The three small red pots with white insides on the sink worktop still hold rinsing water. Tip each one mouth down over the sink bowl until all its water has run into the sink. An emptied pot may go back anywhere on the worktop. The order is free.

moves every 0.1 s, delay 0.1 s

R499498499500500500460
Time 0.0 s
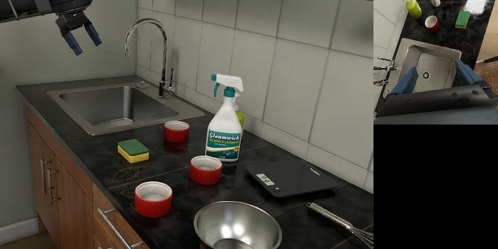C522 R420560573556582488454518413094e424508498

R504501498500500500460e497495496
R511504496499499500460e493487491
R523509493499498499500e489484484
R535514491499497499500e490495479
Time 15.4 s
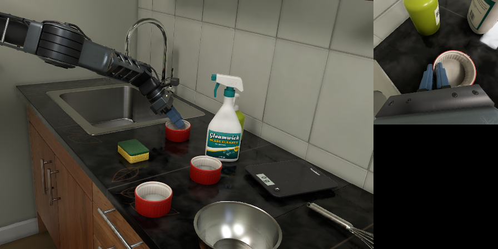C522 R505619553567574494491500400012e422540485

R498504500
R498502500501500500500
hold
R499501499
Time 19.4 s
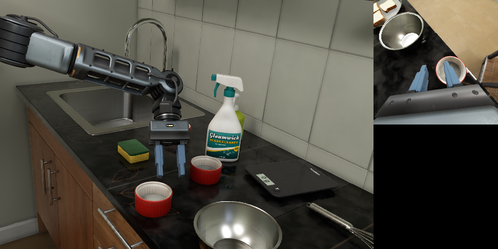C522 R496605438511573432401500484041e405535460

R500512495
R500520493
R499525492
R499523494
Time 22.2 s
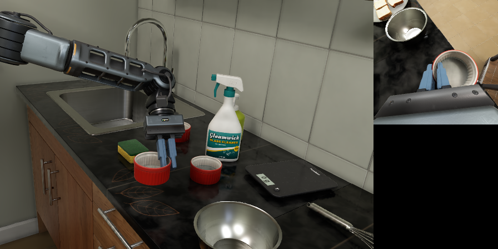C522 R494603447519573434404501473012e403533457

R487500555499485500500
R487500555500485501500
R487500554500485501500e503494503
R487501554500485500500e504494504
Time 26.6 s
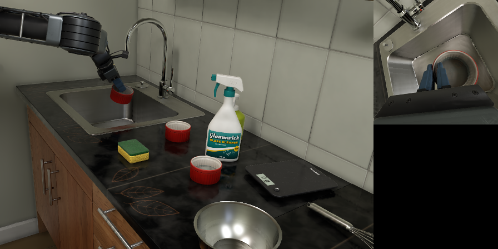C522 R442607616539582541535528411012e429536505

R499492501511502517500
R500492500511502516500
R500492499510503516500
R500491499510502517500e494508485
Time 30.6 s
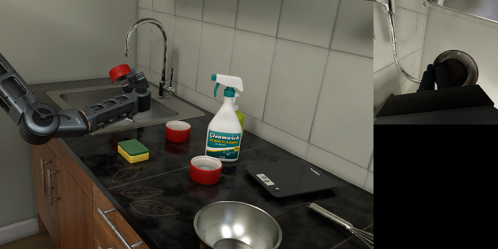C522 R450588614472483595411542481012e399601498

R498500502486502493500
R497500502484502492500e516471480
R498500502483501491500
R498501501483501491500
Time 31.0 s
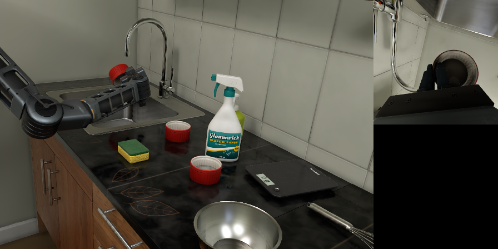C522 R450589615474506596416547474012e404593493

R499502496482502491500
R501502490482502492500
R503501482483502492500e512455479
R504502475483502491500
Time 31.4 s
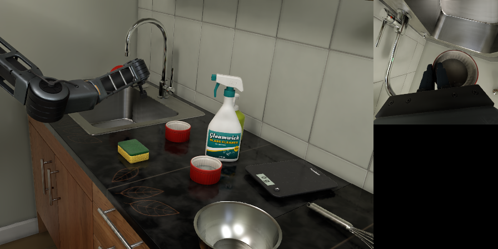C522 R450591612479534592422550464012e411577485

R507502466483502491500
R508503460483501491500
R511503453483501491500e497458476
R512503449483502491500e495457477
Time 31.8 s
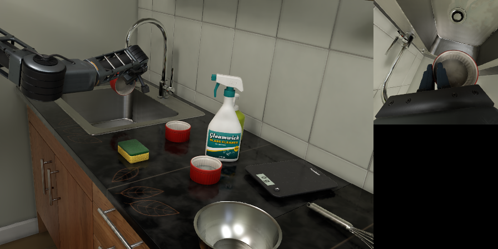C522 R454593597488557581428551453012e413559475

R513503446482502492500e492461478
R512503446482502492500e490464480
R513503445483502491500e490464483
R513502444483502491500e487465482
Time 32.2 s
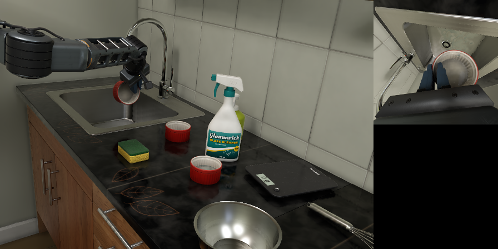C522 R461595575499577564433547442012e409543466

R513503444483502491500e488468486
R514502444482502491500e488469488
R514502444482502491500e489470491
R514503444483502492500e489473492
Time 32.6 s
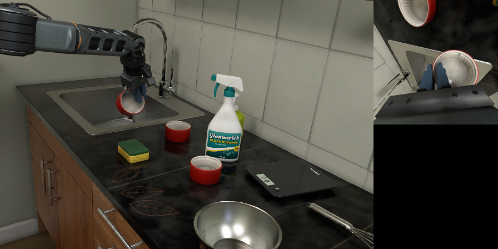C522 R468597551512590542438540433012e404529459

R514503443483502492500
R514501443482501491500
R514502442482502491500
R514502443483502491500e490481495
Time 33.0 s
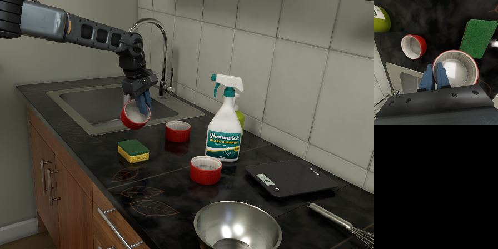C522 R475599527525595519441530425012e399519455

R515502442483502491500e491483496
R515501443482502491500e493488497
R515501442482502490500e493491497
R515500442483502490500e494493497
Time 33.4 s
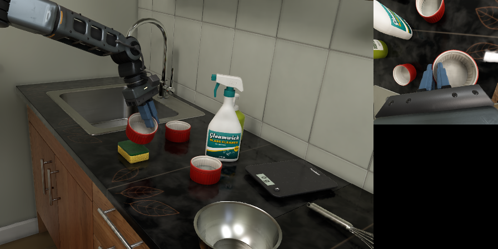C522 R482601503538592494443519420012e395513453

R515501441483502491500e496495498
R514503444483502491500e500496501
R512511451483502491500e503506501
R511518458484502492500
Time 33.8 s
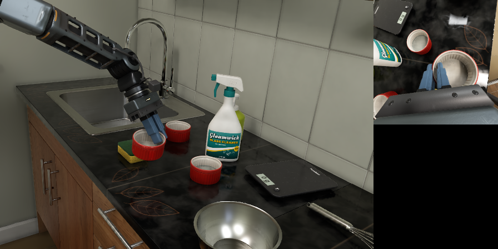C522 R489603479551581471443507418012e393510452

R507525472489501494500
R504527482494501496500
R501525491
R500520496
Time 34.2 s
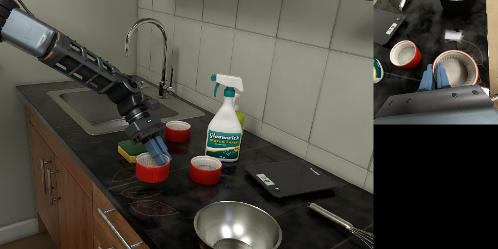C522 R493614468556573460442501419012e395519452

R500514499
R499509500500500500528
R499504499
hold
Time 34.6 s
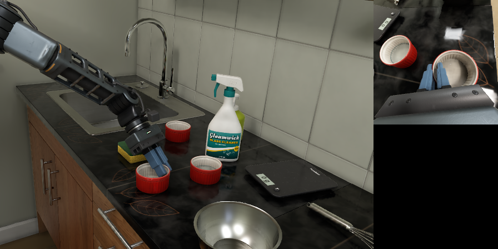C522 R493620467556573460442501419012e396525452

hold
hold
hold
hold
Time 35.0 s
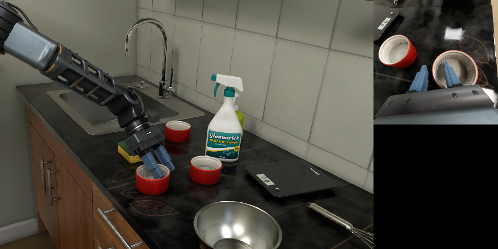C522 R493621467556573460442500419040e396526452

hold
R498490501
R498480501
R498465502500499500500
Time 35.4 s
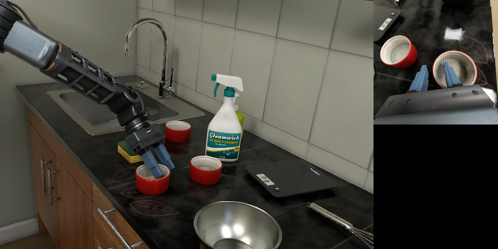C522 R493618467556573460442500419040e396525452

R502457505500497500500
R516462512499491500500
R533477521499485499500e512486513
R543491526500482499500
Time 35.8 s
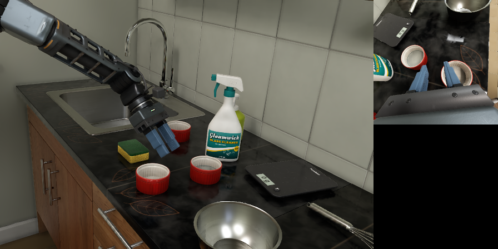C522 R497604471559572465449500414040e395514452

R546499526500480499500
R542503525500479499500
R536503522500480499500
R525502516500484499500
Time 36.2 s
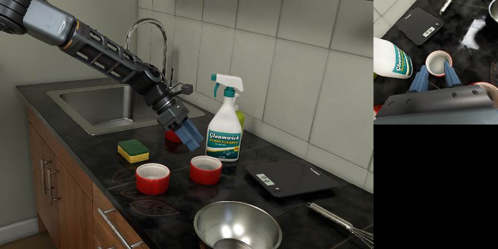C522 R516604482568572483476500403040e403516460

R516500510500488498500
R507499504500493499500
hold
hold
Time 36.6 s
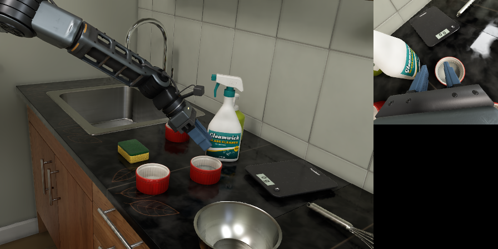C522 R522605486570571493490500400040e407518464

hold
hold
R501505500500501500500
R504512500
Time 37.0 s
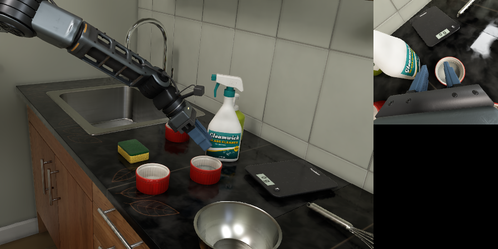C522 R522605486570571493490500400040e407518464

R506520500
R507525499
R506524500
R503519500
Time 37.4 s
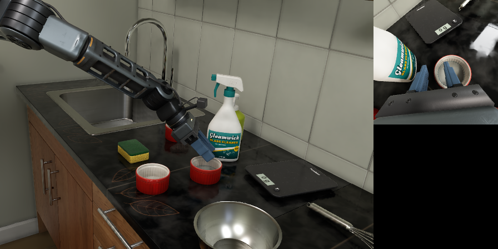C522 R525615486570571493490500401040e410525466

R501512499500501499500
R500507499
hold
R499499500
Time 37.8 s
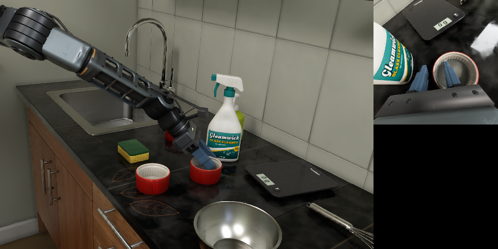C522 R526621486570571492489500401040e411531467

R498498500500500500460
hold
R499498500
R499498500
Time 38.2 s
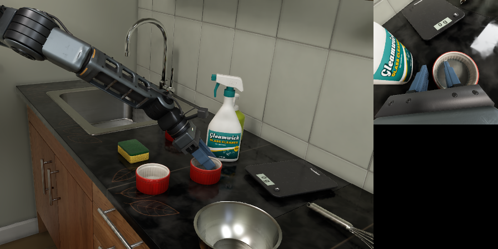C522 R526621486570571492489500401038e411531467

hold
hold
hold
hold
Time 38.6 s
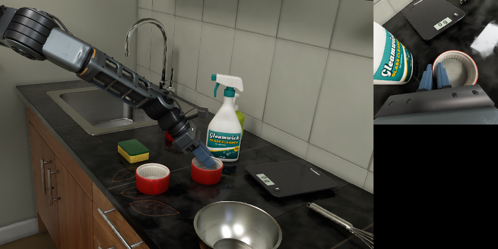C522 R526621486570571492489500401013e411531467

hold
hold
R499491500
R498482501
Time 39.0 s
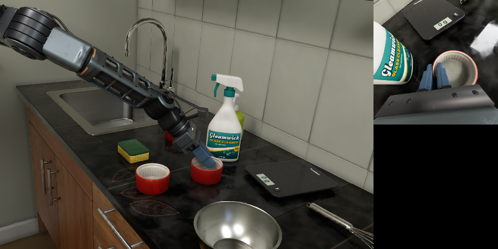C522 R526621486570571492489499401013e412531468

R496468503
R492458508500499500500
R483460520499498500500
R473471533499496500500
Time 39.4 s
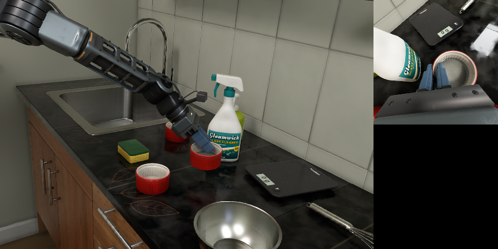C522 R524608489570571493489500401013e410523466

R467484542500495500500
R464494544500494500500
R463498546500492500500
R463499545500492500500
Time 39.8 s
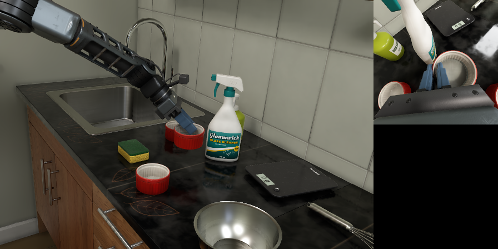C522 R510603507570571498497500400012e405515462

R465498544500493500500
R467499541500494500500
R475498531500496500500
R483498520500497500500
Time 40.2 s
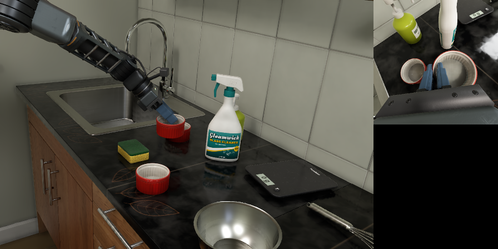C522 R496603524570571505507500400012e404515461

R492498509
R496498503
hold
hold
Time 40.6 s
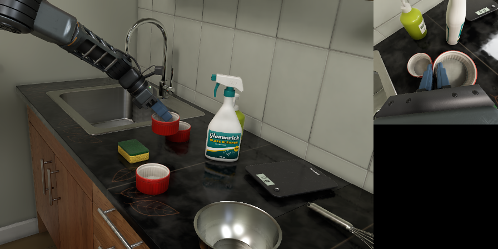C522 R493603528570571506509500400012e405516461

R493498507499499499500
R485498516499498499500
R475498530500496500500
R469499539500494500500
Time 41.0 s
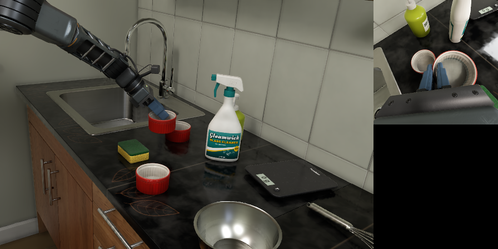C522 R489603533570571507511500401012e405516462

R465499545500493500500
R463500546500492500500
R462500546500491500500
R462500545500491500500
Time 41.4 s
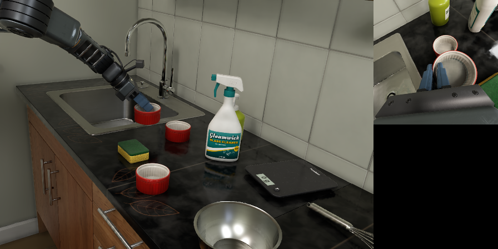C522 R474604552569571515521500402012e409519466

R463500546500491500500
R463500546500491500500
R462500546499490500500
R462500546500491500500
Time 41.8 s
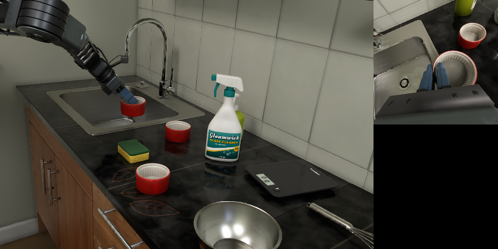C522 R458605571566571524534500406012e416522474

R463501546500492500500
R464501545501494501500
R465499544503496505500
R467498541505498511500
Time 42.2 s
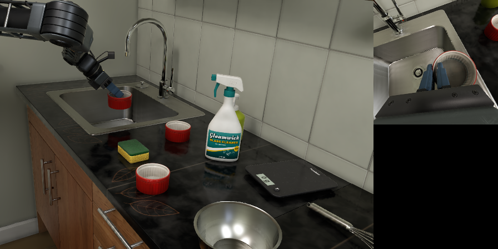C522 R442606590562572531544502410012e424527489

R472496535506500515500
R476496529507501517500
R483495520508501518500
R489494513508501518500
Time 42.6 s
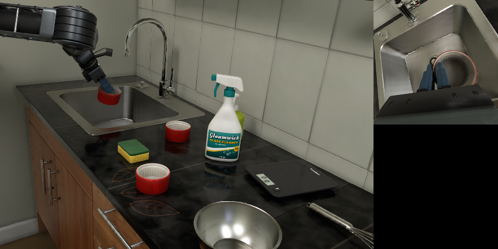C522 R431605605545581538541519411012e428531499

R494493506508501518500
R496493502508501518500
R498493499508501518500
R499493499508501518500
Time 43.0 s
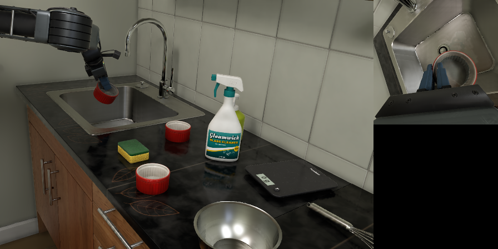C522 R429603607523585547531539413012e426532493

R500492500508501518500
R500492500508501517500
R499492499508502517500
R500492499508502518500
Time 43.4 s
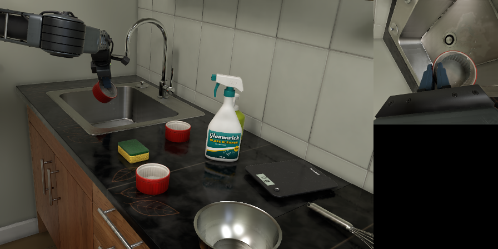C522 R429601608501583556517555418012e423534487

R500492499508501518500
R500492499508501518500
R500492498508501518500
R501493498508501518500
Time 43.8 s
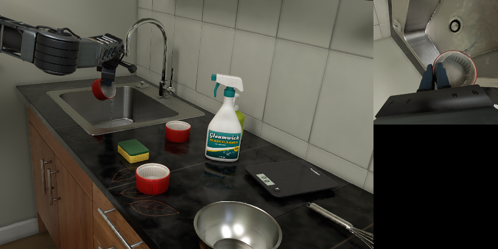C522 R429599607481573565498566425012e420544482

R501493498508501519500e492531498
R501492499508501519500e493529501
R502492499508502518500e493528502
R502492498508502518500e492529503
